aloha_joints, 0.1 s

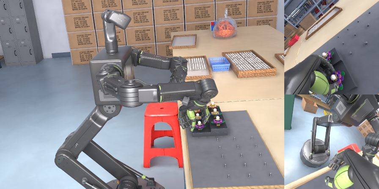R joints 103 63 -106 81 -50 104 66, 402 -366 161, -1 -1 -100, -70 72 0, 24, tips 15 27 124, 21 66 125, 4 67 125, -13 67 122, -27 69 109. L joints 79 -6 -92 88 43 -96 100, 451 -130 72, 0 1 -100, -99 -13 0, 28, tips 15 -25 124, 21 -69 125, 4 -69 125, -13 -68 122, -28 -69 109. Torso joints 346. Base. Camera 447 -1673 815, -16 92 -35, 99 14 -9
[1.381, -0.106, -1.608, 1.540, 0.749, -1.680, 1.749, 0.29, 0.015, -0.025, 0.124, 0.021, -0.069, 0.125, 0.004, -0.069, 0.125, -0.013, -0.068, 0.122, -0.028, -0.069, 0.109, 1.797, 1.095, -1.842, 1.407, -0.881, 1.816, 1.153, 0.25, 0.015, 0.027, 0.124, 0.021, 0.066, 0.125, 0.004, 0.067, 0.125, -0.013, 0.067, 0.122, -0.027, 0.069, 0.109, 0.346, 0.000, 0.000, 0.000]

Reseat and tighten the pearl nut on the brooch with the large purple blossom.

[1.383, -0.106, -1.607, 1.534, 0.750, -1.675, 1.741, 0.25, 0.015, -0.029, 0.124, 0.021, -0.068, 0.125, 0.004, -0.068, 0.125, -0.013, -0.067, 0.121, -0.028, -0.070, 0.109, 1.797, 1.094, -1.842, 1.407, -0.881, 1.816, 1.153, 0.25, 0.015, 0.027, 0.124, 0.022, 0.067, 0.125, 0.004, 0.066, 0.125, -0.013, 0.066, 0.122, -0.027, 0.069, 0.109, 0.346, 0.000, 0.000, 0.000]
